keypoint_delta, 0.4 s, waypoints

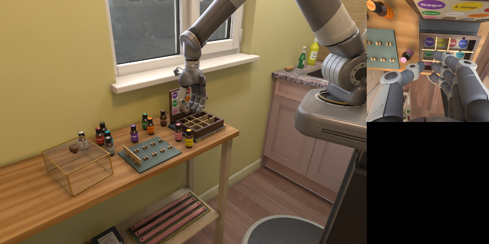R 28 413 948, -3 100 -2, 75 4 66, 14, tips 0 -19 175, 30 18 178, 0 18 178, -30 18 178. Base. Camera 543, 0 45 89, 100 1 0

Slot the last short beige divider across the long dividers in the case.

R382490392516501513509497507t500500500i500500500m500500500r500500500 B500500500
